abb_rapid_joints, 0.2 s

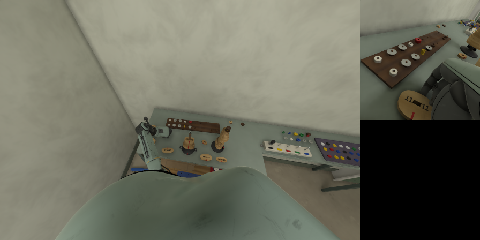R joints 14 16 76 -39 -92 111, 556 -265 12, 21 -12 -97, -53 -85 -1, 38, tips 20 17 140, 20 94 142, 8 53 89, -13 48 79. Torso joints 695. Base. Head -40 54. Camera 85 -46 887, 46 -38 -80, -64 -77 0
MoveAbsJ [14.5,16.5,76.4,-38.6,-92.2,110.8], vmax, fine, tool0;
g_MoveTo 37.5;
Set_thumb [19.6,16.7,140.4];
Set_index [20.3,94.0,142.1];
Set_middle [7.8,52.6,88.5];
Set_ring [-13.4,48.2,78.8];
Set_torso [695.3];
Set_base [0.0,0.0,0.0];
Set_head [-39.6,53.6];

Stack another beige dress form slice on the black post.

MoveAbsJ [14.5,17.1,73.5,-38.9,-90.6,111.9], vmax, fine, tool0;
g_MoveTo 18.6;
Set_thumb [19.8,23.3,139.4];
Set_index [20.8,88.4,140.9];
Set_middle [7.8,52.6,84.5];
Set_ring [-13.4,47.9,75.6];
